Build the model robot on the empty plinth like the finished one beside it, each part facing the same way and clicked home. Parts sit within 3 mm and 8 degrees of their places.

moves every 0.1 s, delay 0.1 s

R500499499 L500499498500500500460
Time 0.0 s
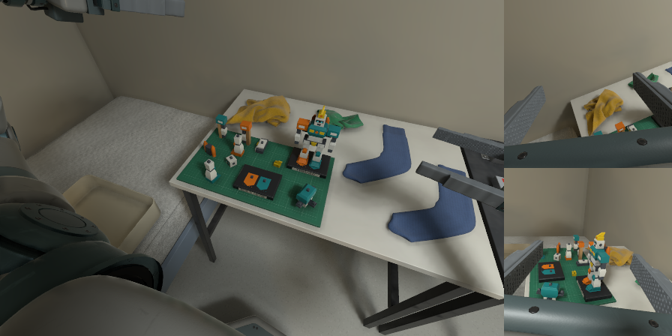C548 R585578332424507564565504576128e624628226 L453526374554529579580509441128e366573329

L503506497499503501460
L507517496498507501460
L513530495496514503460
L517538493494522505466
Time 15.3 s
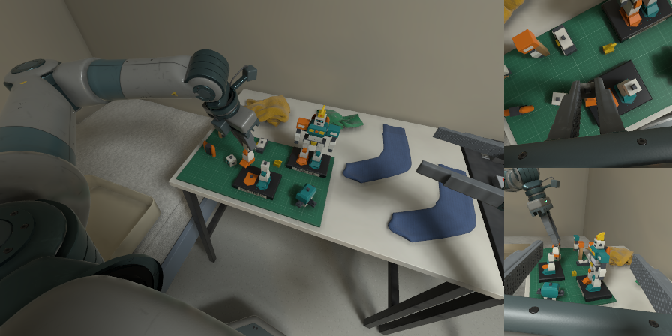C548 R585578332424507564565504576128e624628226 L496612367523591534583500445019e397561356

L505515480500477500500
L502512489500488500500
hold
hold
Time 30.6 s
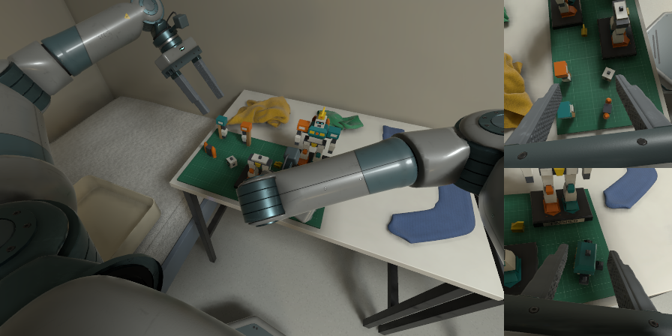C548 R534623339549567557576500435058e583556305 L469595396553582479463500407079e381557345

hold
R504509503e501497500
R508519508501499500500e498490501
R510526512e496487502
R509525511e495488502
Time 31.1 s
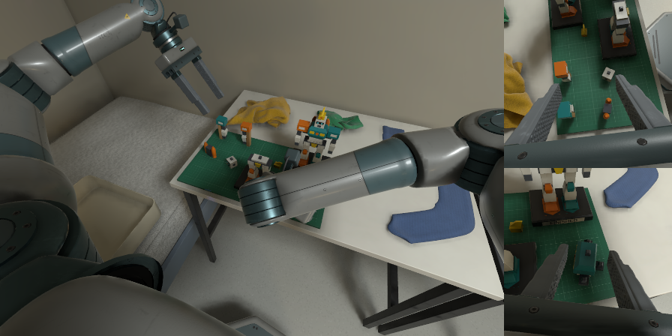C548 R535627341548566557576500435058e582553306 L469595396553582479463500407079e381557345

R507516507e496493501
R504509503500500500460
R502504500500500500460
R500501499500500501460
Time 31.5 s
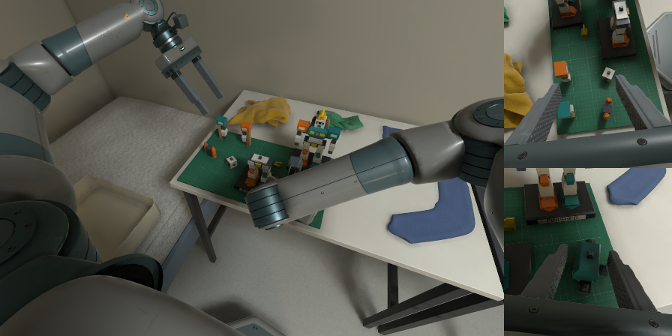C548 R538633344548566558576500435035e581552306 L469595396553582479463500407079e381557345

R500500499499500501490
R500499499500500501490
R499491499500498500490
R498480500500494500500
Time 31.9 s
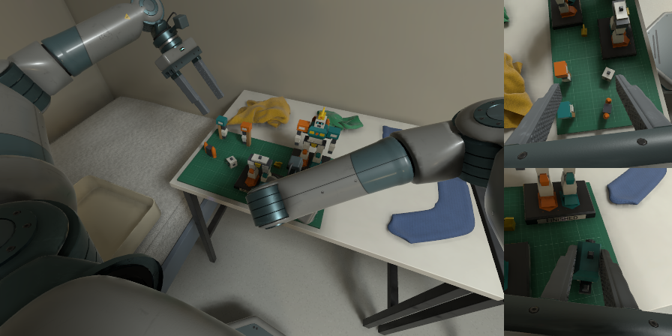C548 R538633344548566557576500435032e581551306 L469595396553582479463500407079e381557345

R494468503500484500500
R490462505500474500500e524458489
R485463507500466500500e531455484
R483466508499463500500e536456479
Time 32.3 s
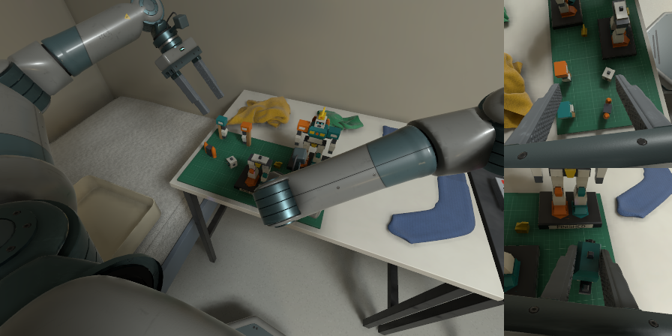C549 R535623345535566566588500453032e589539303 L469596396553582479463500407079e381557345

R481471508496463501500e542460474
R479474508492463501500e543461471
R478477507490462501500e537463470
R477478507491462500500e531466472
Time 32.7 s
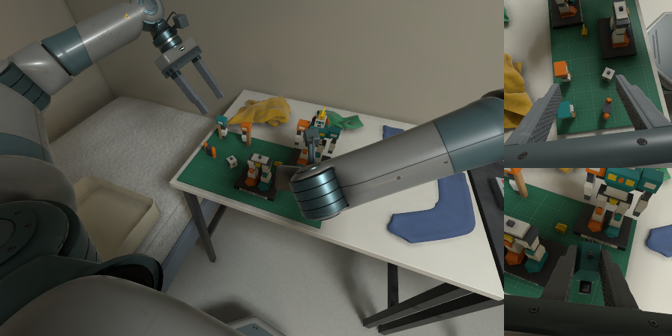C548 R528613348504571571600499496032e602524294 L469595396553582479463500407079e381557345

R476478508498462501500e529480475
R474477509505462503500e529492478
R474478510509462505500e526498481
R474480510508463505500e516492485
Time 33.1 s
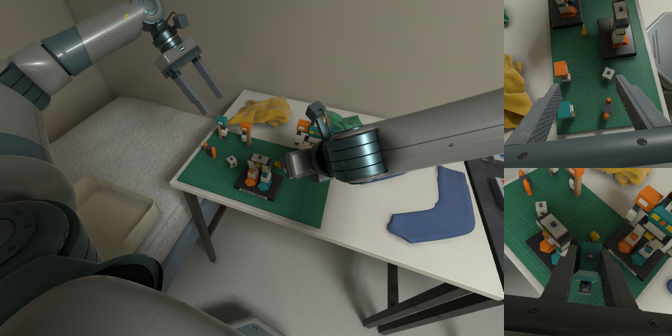C548 R519606352472572564591500541032e612518285 L469595396553582479463500407079e381557345

R474484509505465504500e496479493
R474486508502467502500e474460499
R472487509501468501500
R471488511501470501500e422441512
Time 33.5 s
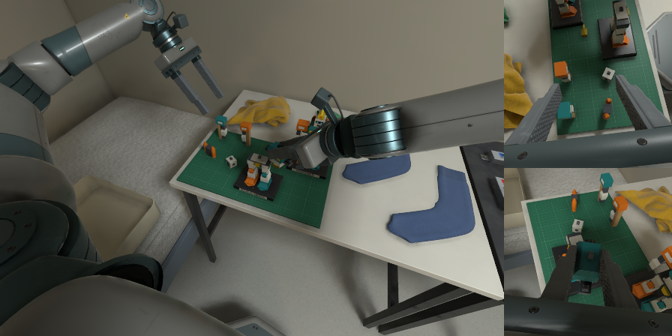C548 R510601355444567549566500575032e605507284 L469595396553582479463500407079e380557345

R473492511501473501500e421456515
R480501507500480500500e442482516
R488506503500488500500
R495505500
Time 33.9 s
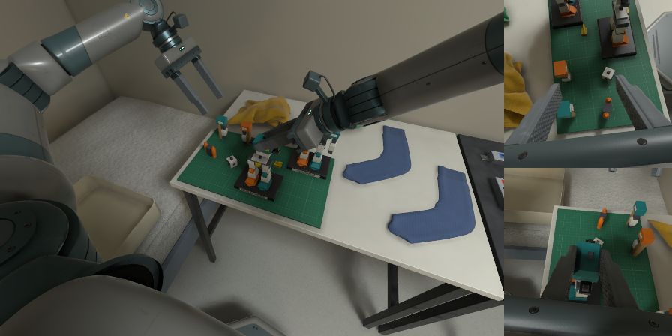C549 R502599359432566531541500591032e585496288 L469595396553582479463500407079e381557345

hold
hold
hold
R499500498
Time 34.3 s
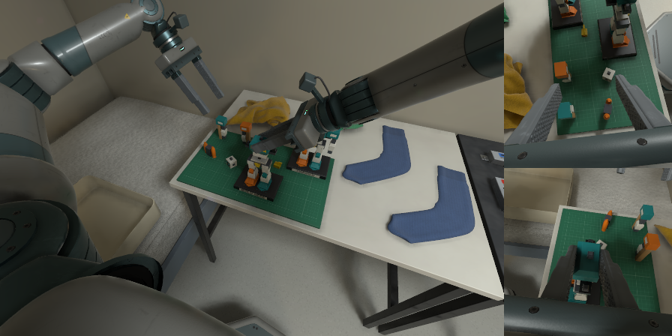C548 R500600359431566529539499592032e584497289 L469595396553582479463500407079e380557345

R499501499
R498501499
R498502499
R499503499500499500500
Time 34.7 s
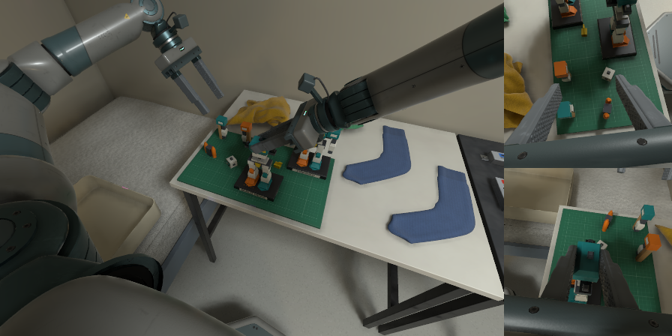C549 R500601359431566529539500592032e584497290 L469595396553582479463500407079e381557345

R500505499
R500506499
R500509499
R500513499
